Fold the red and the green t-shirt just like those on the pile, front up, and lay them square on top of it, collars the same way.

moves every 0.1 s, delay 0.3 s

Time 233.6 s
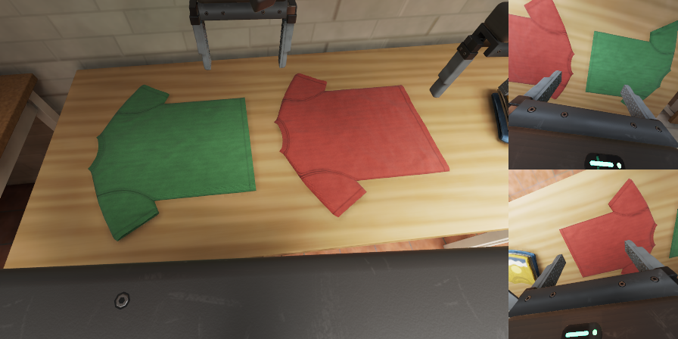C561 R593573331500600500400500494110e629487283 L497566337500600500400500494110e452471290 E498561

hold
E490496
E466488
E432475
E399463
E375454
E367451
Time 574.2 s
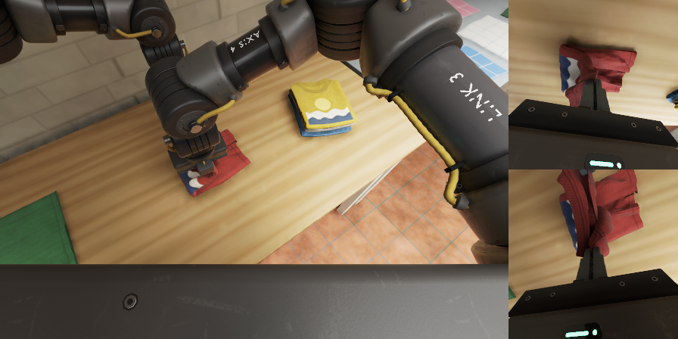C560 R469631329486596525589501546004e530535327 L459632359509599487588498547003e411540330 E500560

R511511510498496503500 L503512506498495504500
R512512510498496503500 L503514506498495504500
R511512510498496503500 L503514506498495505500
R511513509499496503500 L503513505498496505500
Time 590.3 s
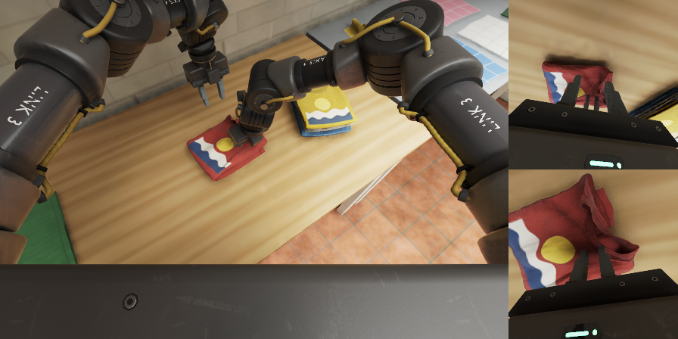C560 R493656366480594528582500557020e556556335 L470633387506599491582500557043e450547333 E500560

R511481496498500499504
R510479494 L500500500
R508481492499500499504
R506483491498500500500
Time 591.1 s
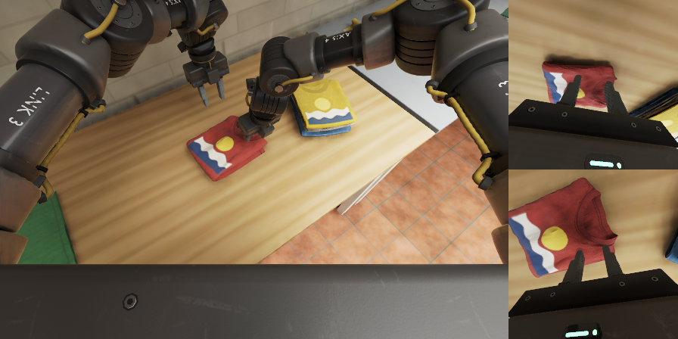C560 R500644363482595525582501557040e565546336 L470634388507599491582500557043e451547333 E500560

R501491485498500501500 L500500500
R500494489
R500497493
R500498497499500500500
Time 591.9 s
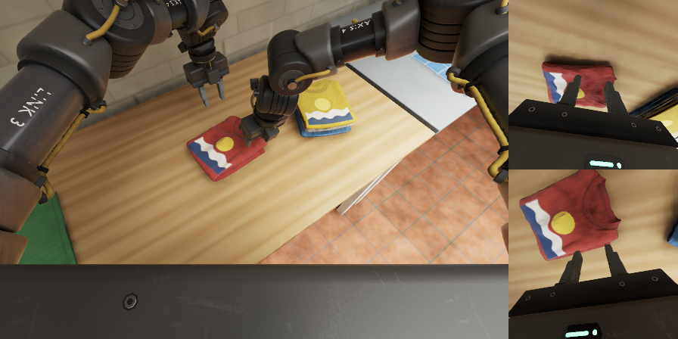C560 R501639356479596521582505557043e568541336 L470634388506599491582500557043e451548333 E500560

R498499497500501500503 L499499498500501501503
R495498496 L498499496
R493497494500501501504 L499498493499502501504
R490495492500502502500 L497497491499502501500
R488494490500503502500 L496496490498503501503
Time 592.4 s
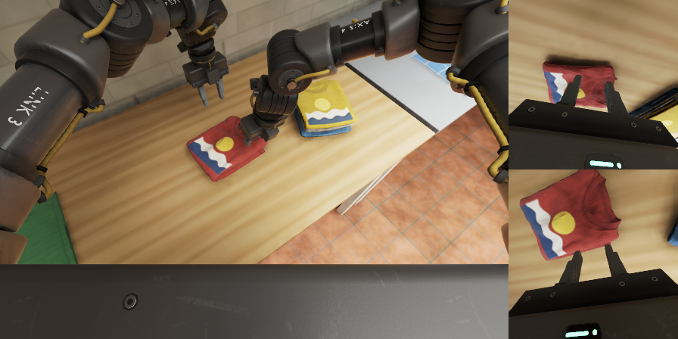C560 R500638355480596521583505556046e567541336 L469634387506599491583501556044e450547333 E500560

R486493489500504502500 L495496488498503501500
R484494488500504501505 L495496486497503501500
R484493487500504501500 L495496486497503501500
R484493488500503502500 L495495486498504502504
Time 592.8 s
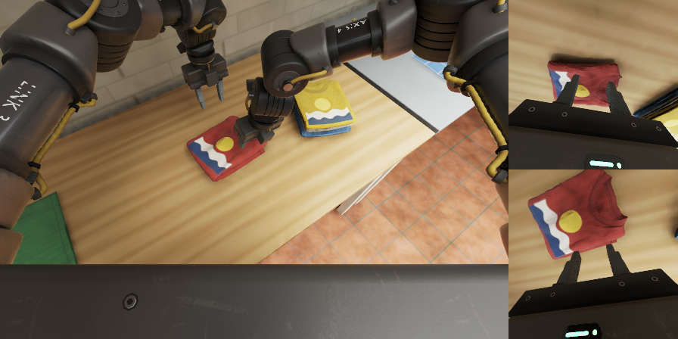C560 R496637352478595522584507554048e565540336 L468633384504599489584503554050e446544333 E500560

R484493487500503502500 L495495486498504502500
R485494487500504502504 L495495486498504502503
R484493487500504502500 L495496486497503501500
R484493488500504502500 L494496486497503501500
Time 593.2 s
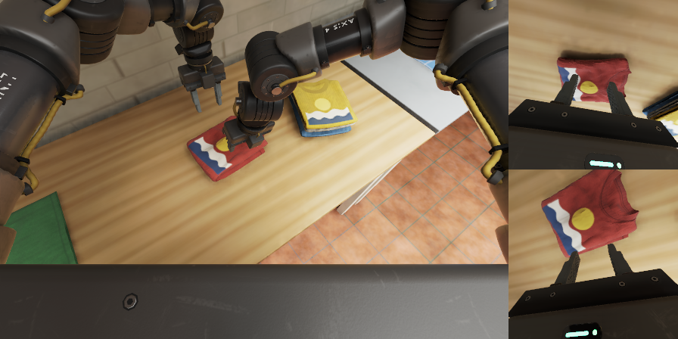C560 R490634347477595523586509549053e560540335 L466631378501599486587506550054e441540333 E500560

R484493488500504502500 L495496486497503502500
R484493487500504502505 L495495486498504502504
R485493487500503502500 L495495487498504502500
R485493488500503502500 L495495487497504501500
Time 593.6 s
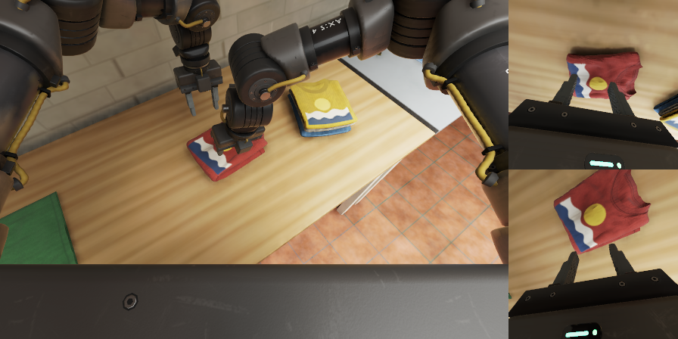C560 R484631342476594524589511544057e554539335 L464629373499598482589509545057e438537333 E500560

R485493489500503502500 L495496487497503501500
R486494489500503501503 L496497488498503501503
R489495491500503501500e486494496 L496497490498502501500
R491496493 L497498492498502501500
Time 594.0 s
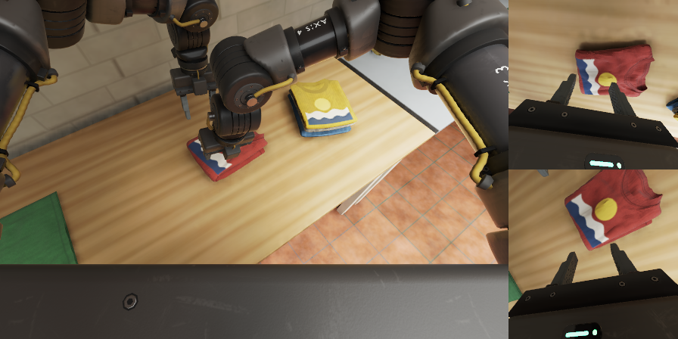C560 R478628337474593525591514540062e548538334 L462628367496598479591513540061e435535333 E500560

R494497495500502501500 L498498495
L500499497500501501500
R499499499 L500499499
hold
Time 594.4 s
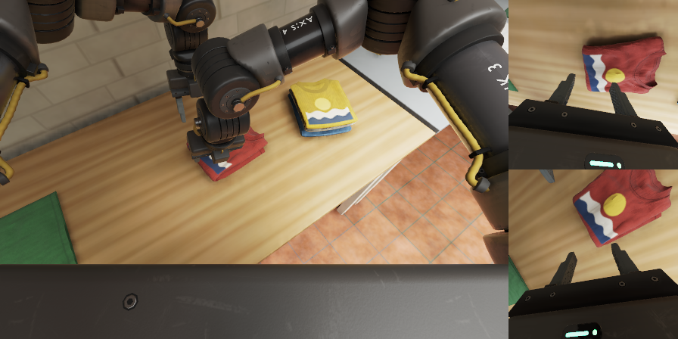C560 R474626333474593526592515537065e544535332 L461626364494597477592515537064e434533333 E500560

hold
hold
B500500497
B500500491
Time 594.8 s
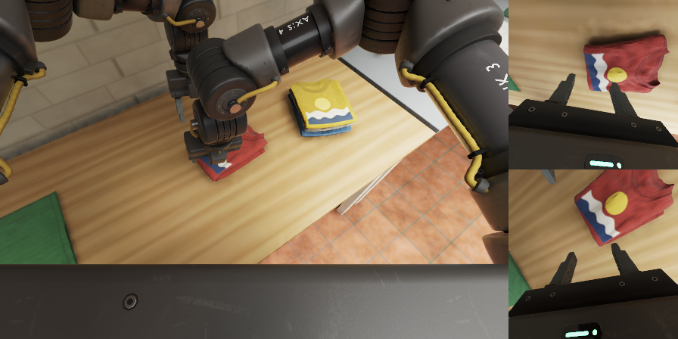C560 R473626333474593526592516536065e543535332 L461626363493597477592515536064e433533332 E500560

R500500499 B500500480
R501500500 B500500470
L502500500 B500500459
L503500500 B500500451
B500500441
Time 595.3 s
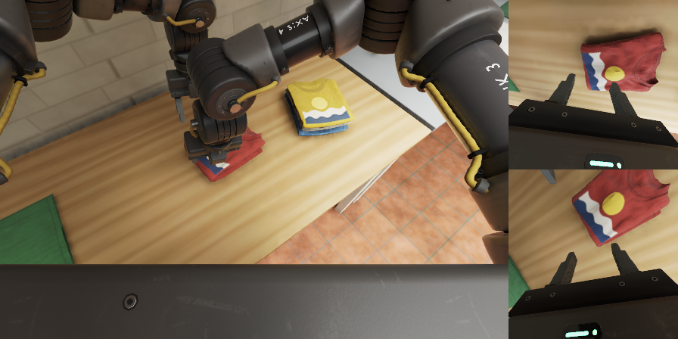C560 R473626333474593526592515536065e545535332 L461626363493597477592515536064e435533333 E500560

B500500435
R502500499 B500500429
B500500423
L501499500 B500500419
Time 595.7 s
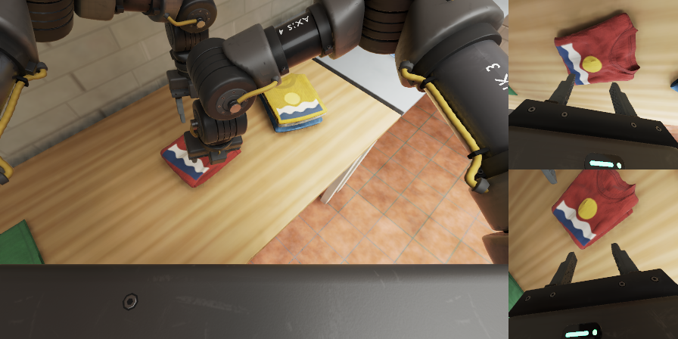C560 R473626333474593526592516536065e546535331 L461626363493597477592515536064e436533334 E500560

B500500416
B500500415
B500500415
B500500418
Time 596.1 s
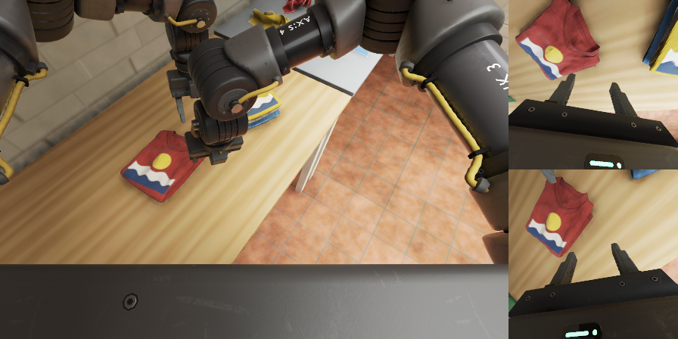C560 R473626333474593526592516536065e547535331 L461626363493597477592515536064e437533334 E500560

L500500499 B500500421
B500500423
B500500431
B500500437
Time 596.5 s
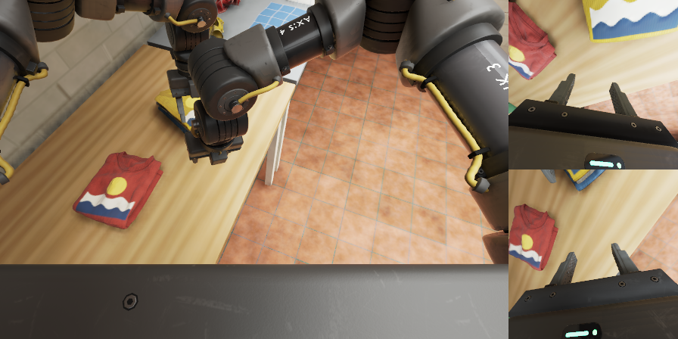C560 R473626333474593526592516536065e547535331 L461626363493597477592516536064e437533334 E500560

B500500444
B500500453
R499500500 B500500463
R498500500 L498500499 B500500473
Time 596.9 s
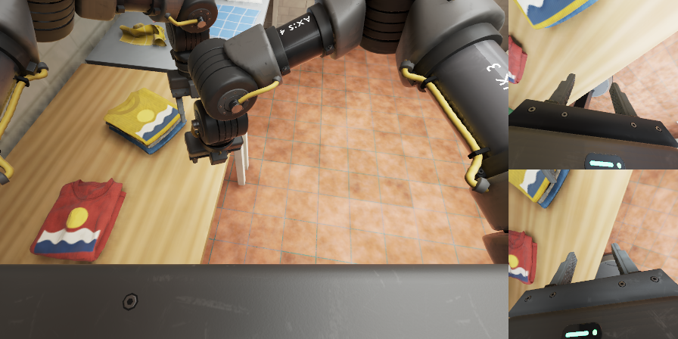C560 R473626333474593526592516536065e546535331 L461626363493597477592516536064e436533334 E500560

B500500483
L497500500 B501500493
B506500499
L499500500 B515500501
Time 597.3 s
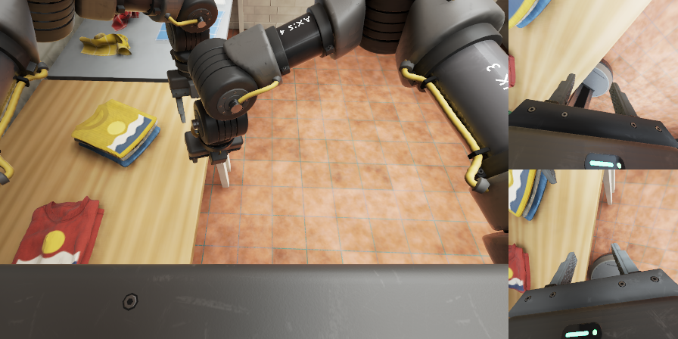C560 R473626333474593526592516536065e543535332 L461626363493597477592516536064e433533333 E500560

R500500501 B526500501
L501502503499500500500 B536500501
B545500500
B553500500
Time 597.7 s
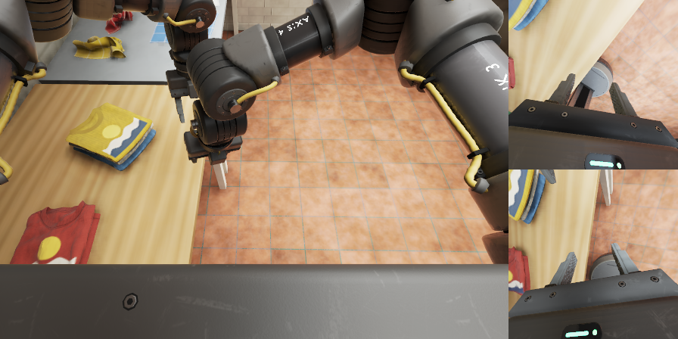C560 R473626333474593527592515536065e543536335 L461626364493597477592515537064e433533336 E500560

B559500500
B564500501
B568500500
B569500500
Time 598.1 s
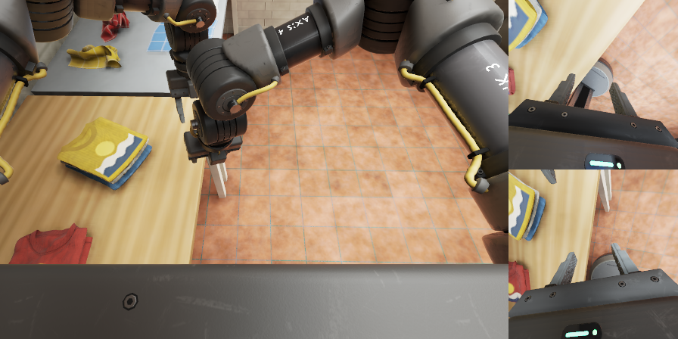C560 R473626333474593526592516536065e543535335 L461626363493597476592516536064e433533336 E500560

L500500501 B569500500
B567500501
B564500500
B560500500
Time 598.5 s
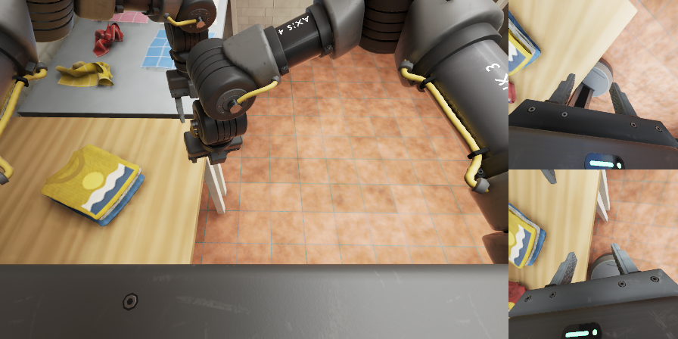C560 R473626333474593526592516536065e543535335 L461626363493597476592516536064e433533336 E500560

B552500500
B545500500
B535500500
B525500500
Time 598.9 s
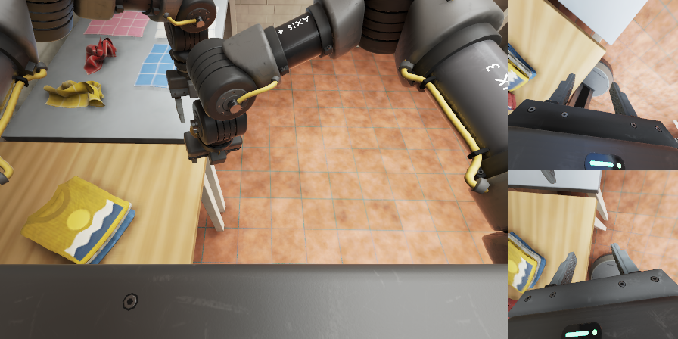C560 R473626333474593526592516536065e543535334 L461626363493597476592516536064e433533335 E500560

B514500500
B505500501
B501500506
B499500514
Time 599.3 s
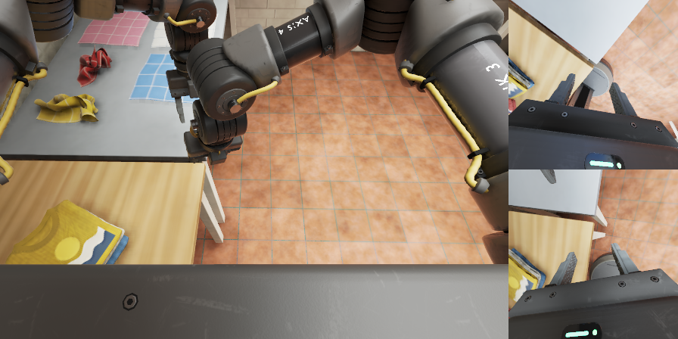C560 R473626332474593526592516536065e543535332 L461626363493597476592516536064e434533332 E500560

B500500523
R498501501 L498501501 B500500532
B500500540
B500500547
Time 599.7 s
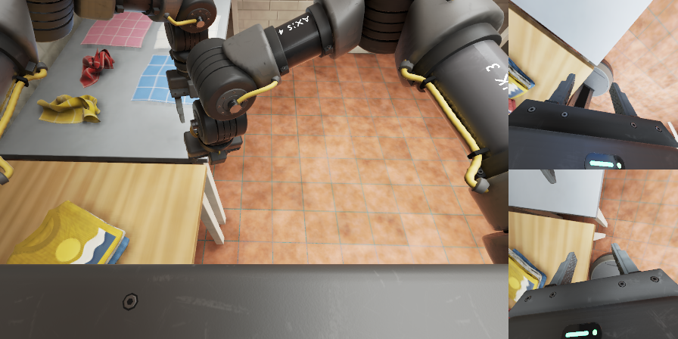C560 R473626333474593526592516536065e542535333 L461626363493597476592516536064e432533332 E500560

L499499498 B500500554
B500500561
R499500499 B500500567
L499500500 B500500571
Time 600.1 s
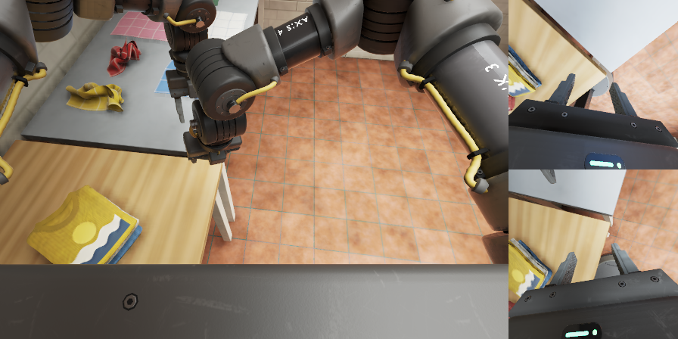C560 R473626333474593526592516536065e541535333 L461626363493597476592516536064e431533331 E500560

B500500576
B500500580
B500500583
B500500585
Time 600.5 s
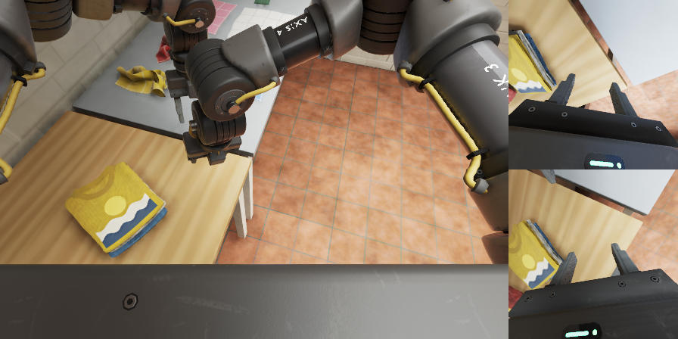C560 R472626332474593526592516536065e540535333 L460626363493597476592516536064e430533330 E500560

B500500587
R499499500500499500500 L499500499 B500500587
B500500586
B500500586
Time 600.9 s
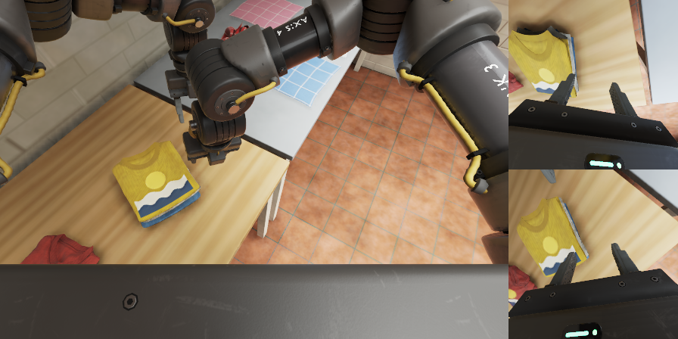C560 R472626332474593526592516536065e539535333 L460626363493597476592516536064e429533330 E500560

B500500584
B500500580
B500500576
R501500499 L501499500 B500500571
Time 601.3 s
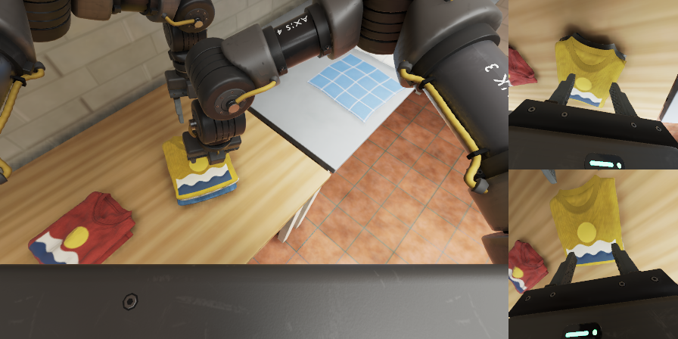C560 R472626333474593526592516537065e540535333 L460626363493597476592516536064e429533330 E500560

B500500567
B500500562
R501500500 B500500555
L501500500 B500500547
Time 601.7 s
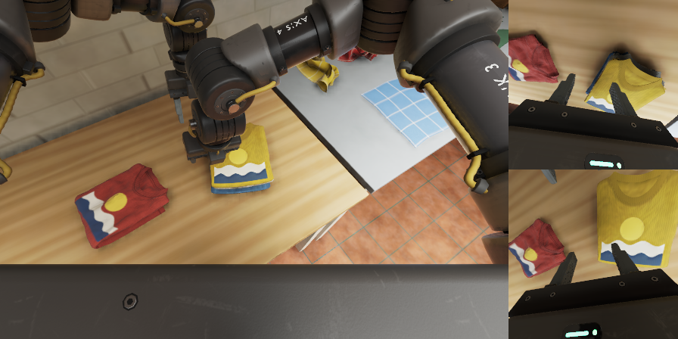C560 R472626332474593526592516537065e541535333 L460626363493597476592515536064e430533331 E500560

B500500539
B500500532
R501500500500501500500 B500500523
R501500500 L501500500 B500500515
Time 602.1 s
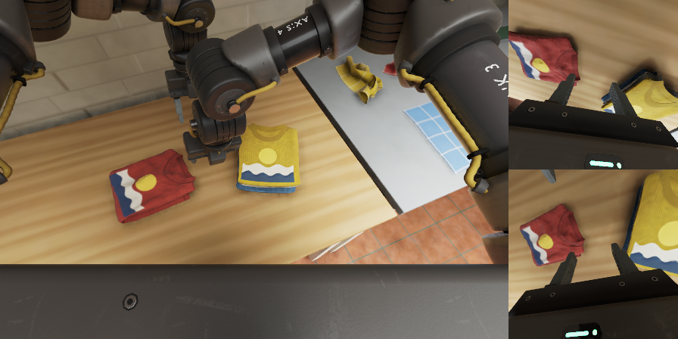C560 R473626333474593526592515537065e542535333 L461626363493597476592515536064e432533332 E500560

R501500500 L502500500 B500500507
hold
hold
R501499500
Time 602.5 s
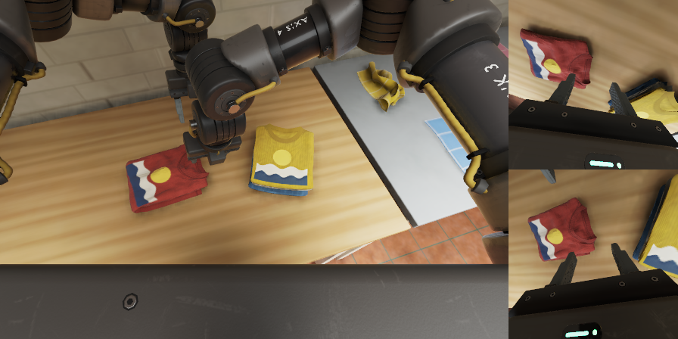C560 R473626333474593526592515536065e543536332 L461626363493597476592515536064e433533332 E500560

hold
hold
hold
hold
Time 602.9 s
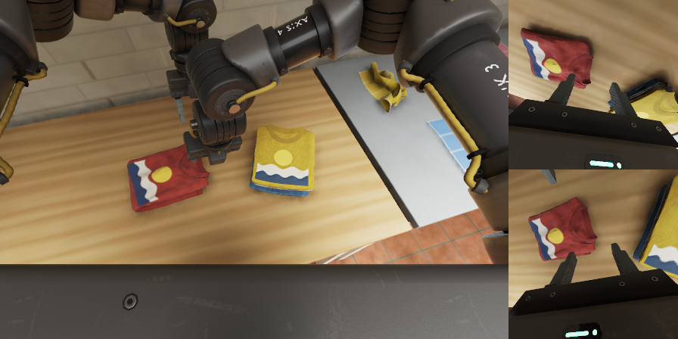C560 R473626333474593526592516536065e543535332 L461626363493597476592516536064e433533333 E500560

R500501500 L500501499
R498503499 L499503499
R496506498 L497506498
R495509498499500499500 L495508498
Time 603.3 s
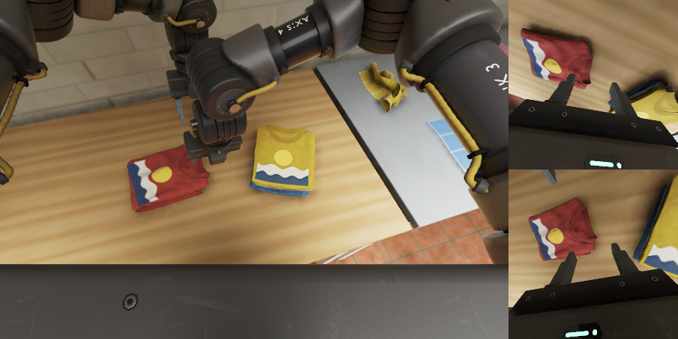C560 R473626333474593526592516536065e543535332 L461626363493597476592516536064e433533333 E500560

R494512498 L493512497501500500500
R492514498498499499500 L492514496
R491517497 L491517495
R491518497498499499500 L492518495501499500500
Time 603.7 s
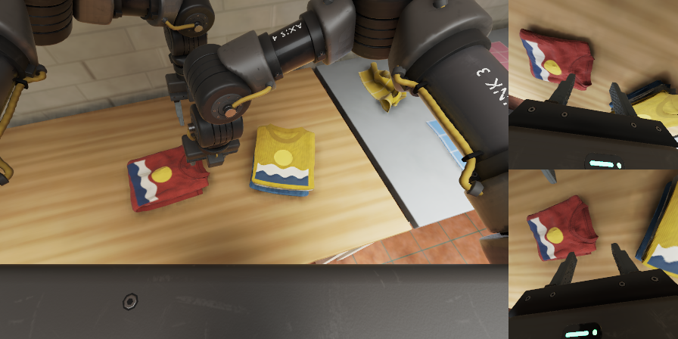C560 R471629332475593525592515536065e541538332 L459629362493597477592516536064e431535333 E500560

R491519497 L491519495
R491518496498499499500 L492518496502500500500
R492518497498499499500 L493517496
R492517497498499499500 L493517496
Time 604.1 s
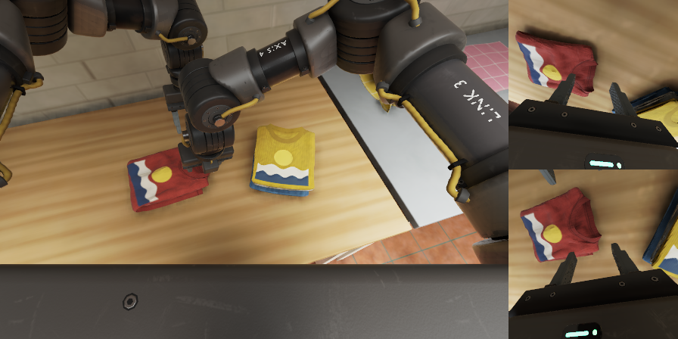C560 R467636331476594523592515537065e537544331 L456636360493597478591515537064e427539333 E500560

R494517498498499499500 L494517497501499500500
R495516498 L496516498
R496515498499500499500 L497516498501500499500
R495514498500500499500 L497515498
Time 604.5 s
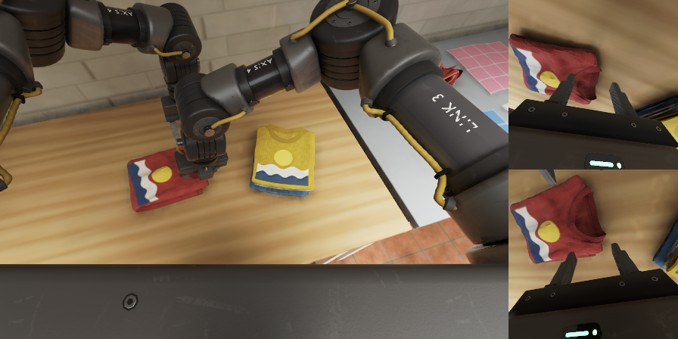C560 R464643330477595520591514538065e533550330 L453643359493598480591515538064e424543333 E500560

R496514498 L496514498
R496514499501500499500 L497514498
R497514499e494517496 L498513498
R497513499501500499500e495518496 L499513498501500499500
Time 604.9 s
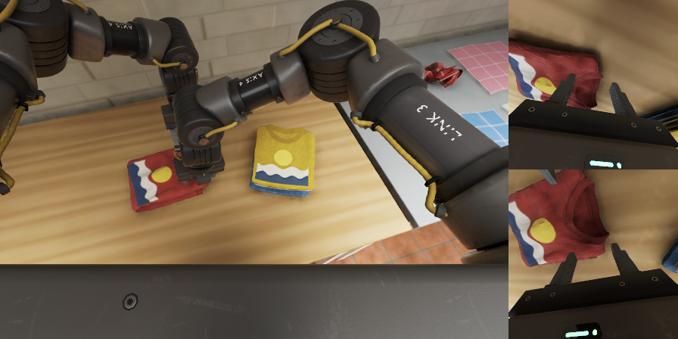C560 R462650329478596519592513538065e530554328 L452650358494598480592513538064e422548333 E500560

R499512499500500499500e498518497 L499512498
R499509500500500499500e498516497 L499510499
R499508500e500514498 L499508499
R500506500e499511498 L500506500
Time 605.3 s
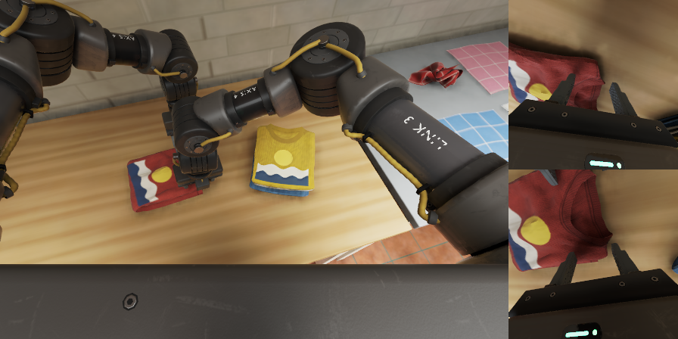C560 R461655329480596520592512538065e529560327 L451655357495598481592512538064e421551332 E500560

R501504500e500507499 L500504500
Re501503500 L500502500
hold
R500500500500500499500
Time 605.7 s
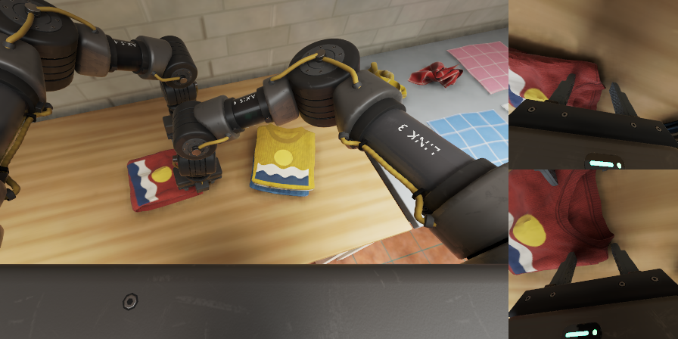C560 R461657329480596520592511538065e529565326 L451658357495598481592512538064e421553332 E500560

hold
hold
hold
R500501499 L500501500
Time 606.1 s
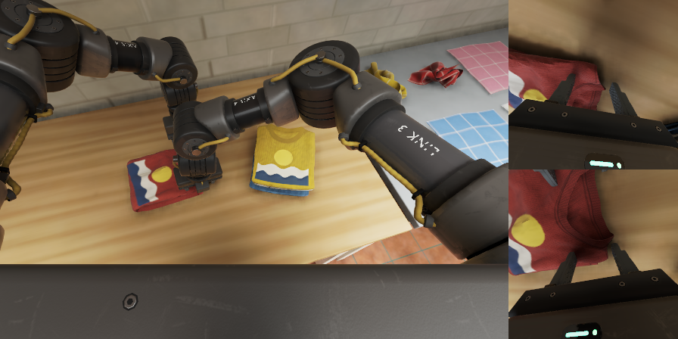C560 R461658329481596520592510538065e528565326 L451658357495598481592512538064e421553332 E500560

hold
L500502500
R500501500
hold
hold
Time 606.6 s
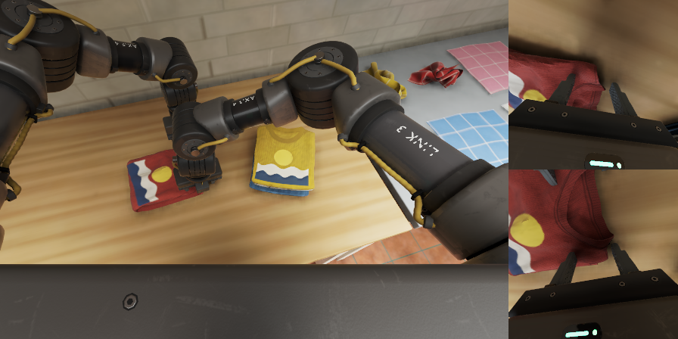C560 R461658329481596520592510538065e528565326 L450658357495598481592512538064e422553332 E500560

hold
R500500500
R500501500 L500501500
hold
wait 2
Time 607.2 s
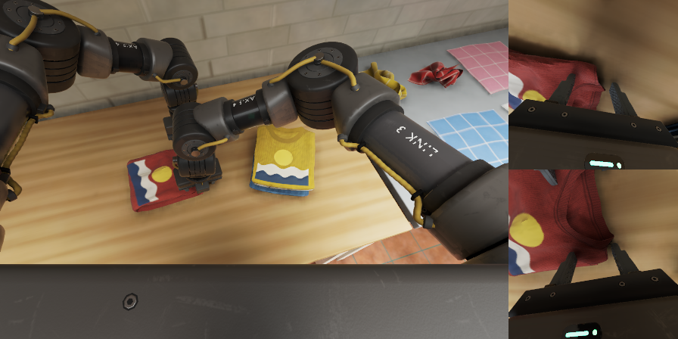C560 R461658329481596520592510538065e528565326 L451658357495598481592512538064e422554332 E500560

R500501500 L500501499
hold
hold
hold
R500501500 L500501500500500499500
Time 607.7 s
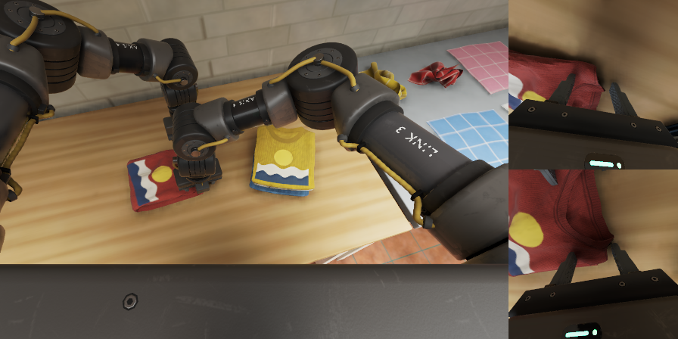C560 R461659329481596520592510538065e528566326 L451659357495598481592512538064e422554332 E500560

R500501500500500500495 L500501500500500499494
R499501499500500501500 L499501499500500500500
R498500499 L498500499500500501500
R497500499500500501495 L497500499499500502495
R496500498500500501500 L497500499
